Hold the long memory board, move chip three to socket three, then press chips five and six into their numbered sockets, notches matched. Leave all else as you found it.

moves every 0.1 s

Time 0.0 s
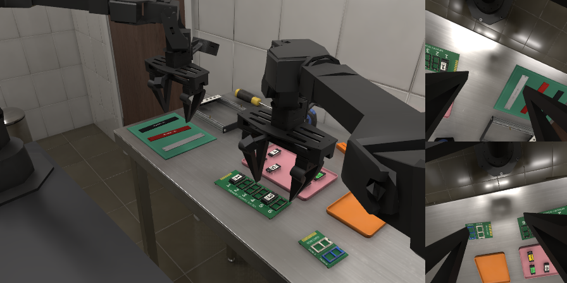C531 R526586357500600499431501572066 L482582415499600500431499573066

R500490501503500500481 L501492500500500498500
R500492502503502501500 L505494498499498497500
R499496505503504502500 L511496495496494495500
R499499508504508503500 L521502488492487493500
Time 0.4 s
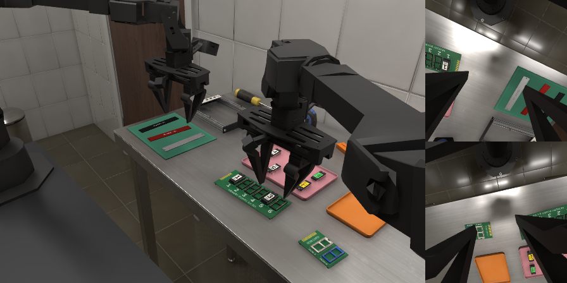C531 R526586357499600500433500574047 L483582414500600498429501570066

R499501511505512504500 L531508480487480492500
R498506516507519506500 L539514474482473492500
R498511521508526509500 L545516469478467492485
R498514526509533512500 L548517469476464494500
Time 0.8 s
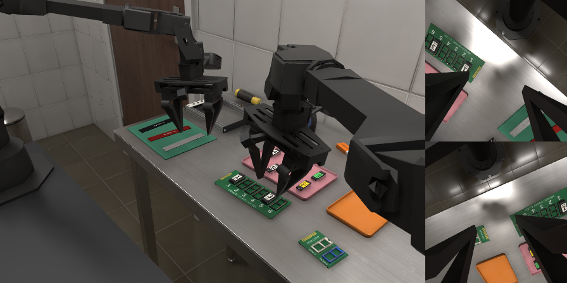C531 R525588362493600507450490586047 L494588406509598481412517544051

R499516530509538514500 L549516470474462495500
R500517532509541516500 L549516473474461497500
R501517533508542517500 L548516477474461498500
R503517533508542518500 L547516481474461500500
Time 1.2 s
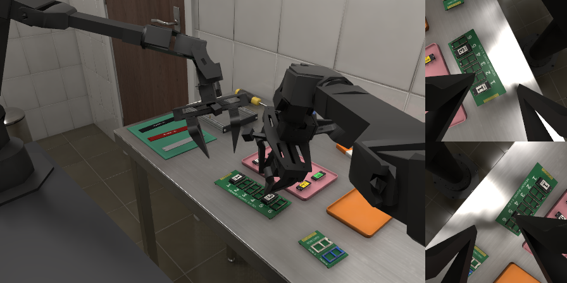C531 R525594372483596521496478597047 L507596397523589462403524498051

R505517532507542519500 L546516484474460501500
R507517531507542519500 L544515488475461502500
R510516529506541519500 L541513492476463503500
R511515526505537518500 L535514496479467503500
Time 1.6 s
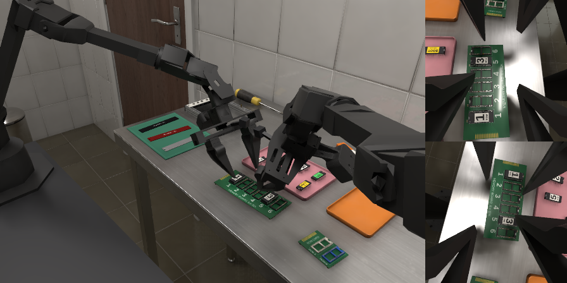C531 R527600381478590536544476587047 L519603392537579451412512453051

R512513522504533517500 L528517499482472504500
R511512519503526515500 L520516501488480502500
R509510516502518512500 L512514502
R506509512501511509500 L506509502
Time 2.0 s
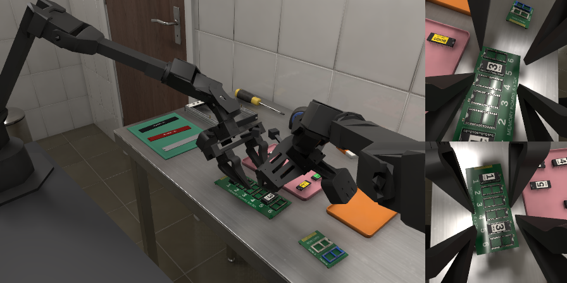C531 R529604386475586544567482572047 L525609392544575450423502436051

R504509507499505506500
R502505505
R501500504501500502500
hold
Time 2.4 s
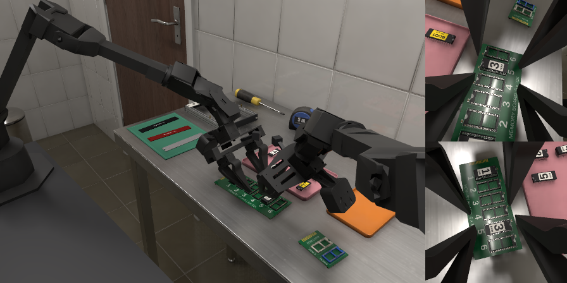C531 R530609387473586543571488569047 L525611392544574450424502435051

hold
R501494504501500501500 L501497501
R502499505500500502500 L502501502
R503503505498501503500 L503505504500500498500
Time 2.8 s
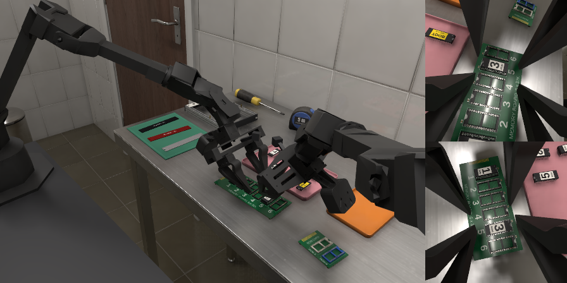C531 R530610387472586542571489570047 L525612392544574450424502435051

R503506505498501504500 L503508504
R503506505497501504500 L502510504
R502504505498501504500 L497516503500499501500
R502501504499500503500 L492524502500500504500
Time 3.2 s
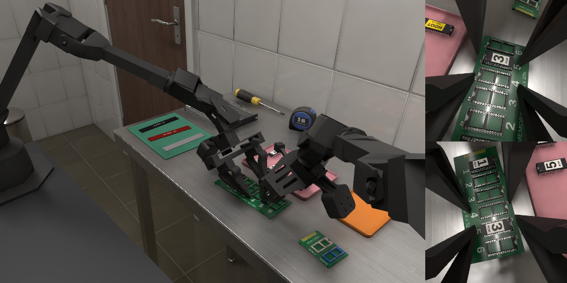C531 R531613387469587539572494570047 L525615393545574450424502435051

R501498504 L488531501501500507500
L483541501501501510500
L482543501
hold
hold
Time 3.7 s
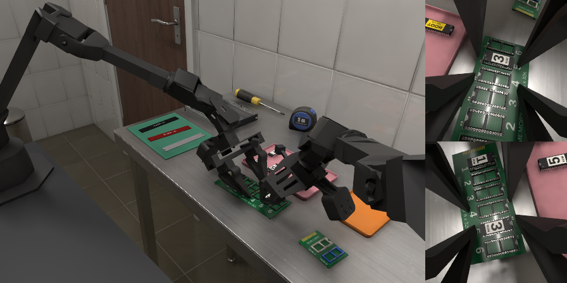C531 R531615387468587538572496570047 L525615393545574450424503435051

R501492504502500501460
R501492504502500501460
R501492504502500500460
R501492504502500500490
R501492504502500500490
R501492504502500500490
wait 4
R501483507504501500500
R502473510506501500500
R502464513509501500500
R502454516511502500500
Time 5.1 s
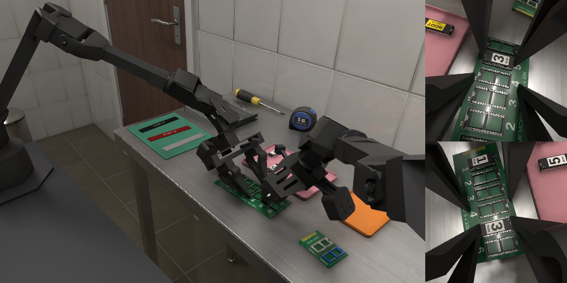C531 R531615387468587537571497570036 L525615393545574450424502435051

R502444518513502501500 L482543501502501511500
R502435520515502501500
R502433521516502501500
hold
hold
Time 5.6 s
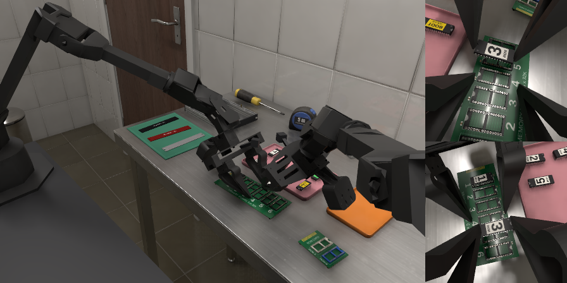C531 R531608390467584543572493569036 L525615393545574450424502435051

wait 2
L487530500501501507500
L493516500501500504500
L498502500501500501500
R501467507 L503488500500500498500
R497478509506501499500 L501477502500499497500
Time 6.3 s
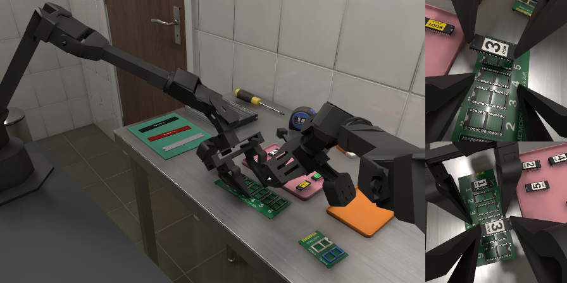C531 R531607390467584544572492568036 L525615393545574450424502435051

R492489511505501498500 L498467506
R483491515506500496500 L489460516501499497500
R476493518507499495500 L482456526503499497500
R476498517506499497500 L478461531504500497500
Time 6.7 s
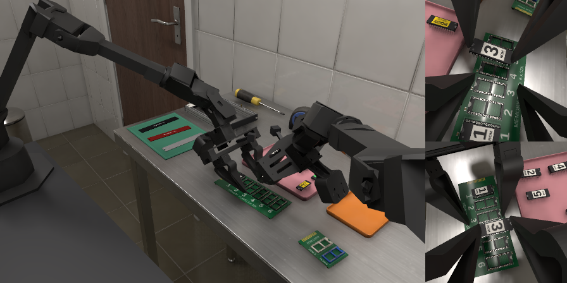C531 R528606393470583547573488568036 L522612396544575451424501435051

R480501514 L478473529505501498500
R489503510502499501500 L483490521503501499500
R496503506501499502500 L491502512502500500500
R499500504 L497501506
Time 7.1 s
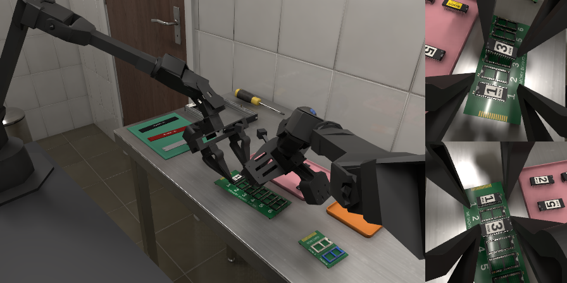C531 R523610396470583548572486568036 L516612403542578453424502435051

L501497503500499498500
R501494503501500501500
hold
hold
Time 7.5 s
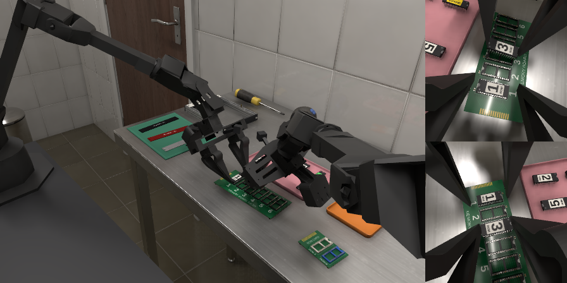C531 R523611395469583547571487569036 L516613403542578453424502435051

R501496504500500502500 L501498502
R501498504499500503500 L501501502
R501499504499500503500 L501503502
R500498504499500503500 L500505502
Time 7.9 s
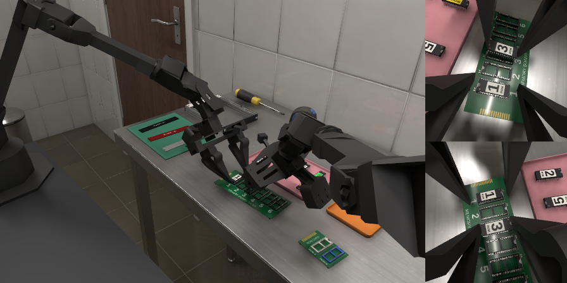C531 R523612395467583545572491569036 L516614403543577453424503435051

L497511502500499501500
L493516501500499503500
L493515501500500503500
L493514501500500504500
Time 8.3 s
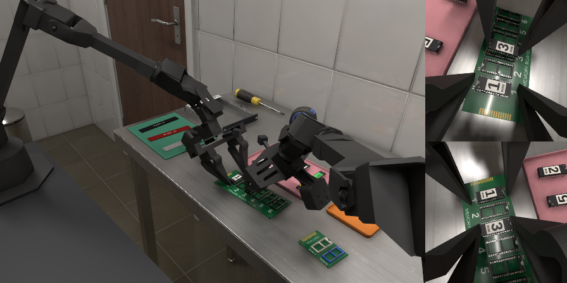C531 R523613395466584543571493570036 L515615403543577453424503435051

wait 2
R501492505502500501500
hold
R501494504501500502500
R501496504
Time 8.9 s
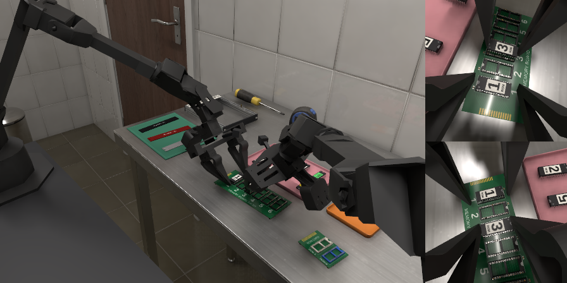C531 R523614395465583543571494570036 L515615403543577453424503435051

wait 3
R501492504
R501494503501500500500
R501505498498500500500
R501519493495500500500
R501532487492499500500
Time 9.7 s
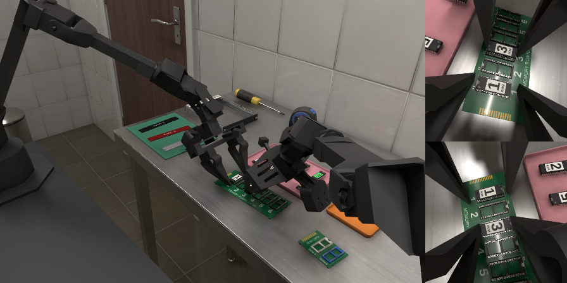C531 R523615395465583542572495570036 L515615403543577453424502435051

R502542482489499500500
R502545481
R501545480488499499500
hold
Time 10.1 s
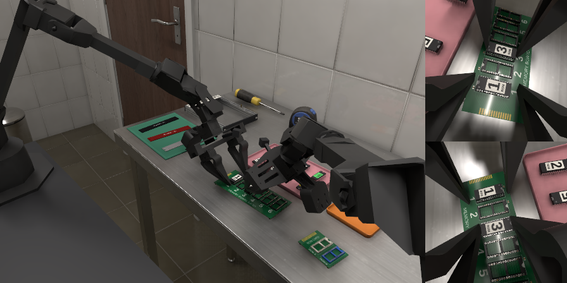C531 R523615395464583542572496569036 L515615403543577453424502435051

hold
R501525488493499499500
R501505496498499499500
R501485503503500500500
R500468509507501500500
R500464510
R500464510508501500500
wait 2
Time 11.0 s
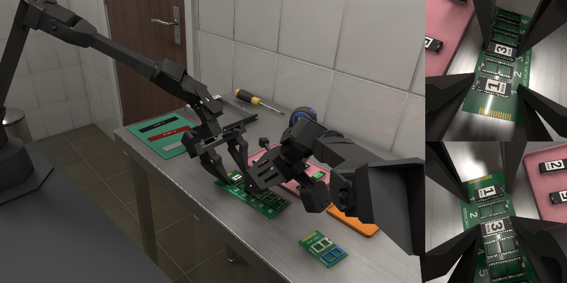C531 R523615395464583542572495569036 L515615403543577453424502435051

R501464510508501501511
hold
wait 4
R501463507
R502462507506501501500
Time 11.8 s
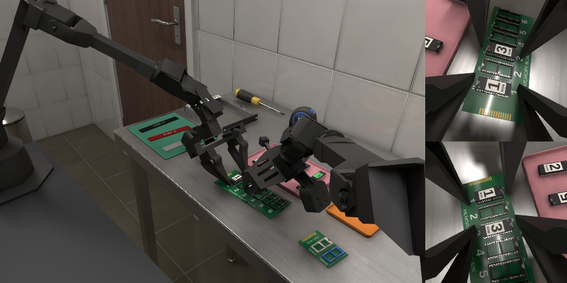C531 R523614396464583543572496569047 L515615403543577453424502435051

R504462510506501503500
R509463517507501505500
R519465531512503509500
R529471543516505513500
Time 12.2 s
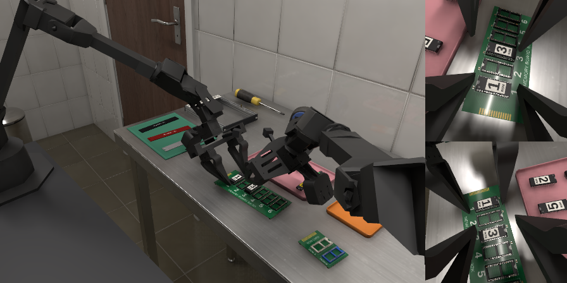C531 R524608399461579547573496568047 L515615403543577453424502435051

R535483545517506514500
R536490542515506512500
R528496531510505508500
R518502520504504504500
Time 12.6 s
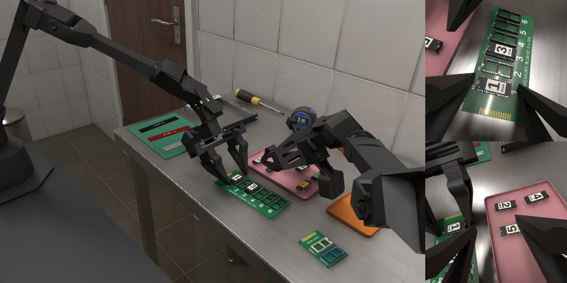C531 R533607410455568558577496564047 L515615403543577453424502435051

R507504511500502500500
R501503507499501499500
hold
hold
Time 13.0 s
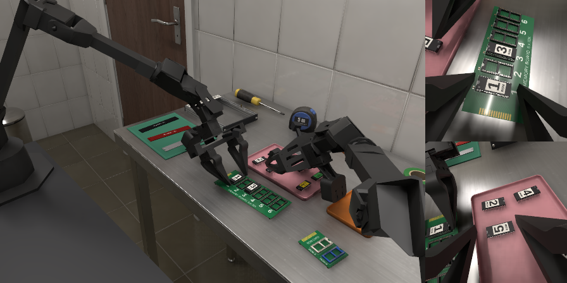C531 R536611413456568559578498562047 L515615403543577453424502435051

R498492503
R498490503
R498491503
R498493504500499499500
R499497504499499498500
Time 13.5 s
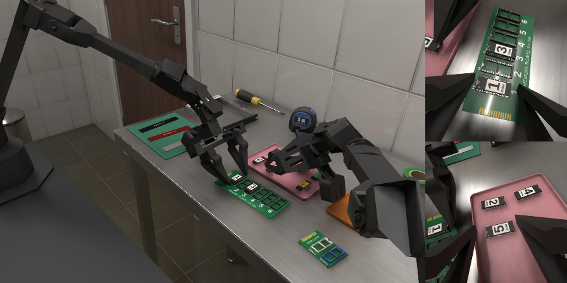C531 R536612413456569558578498562047 L515615403543577453424502435051

R499498505499499497500
R499498505499499497500
R499496504500499497500
R499495504500499498500
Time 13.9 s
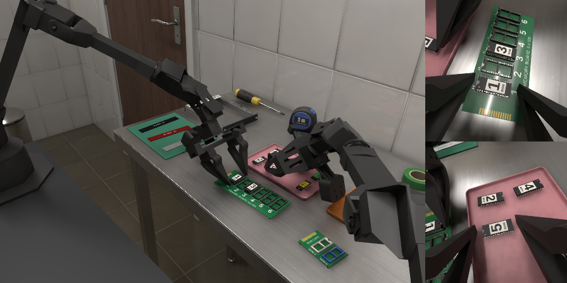C531 R536615414458572555578498563047 L515615403543577453424502435051

hold
hold
hold
hold
R498489503502500500460
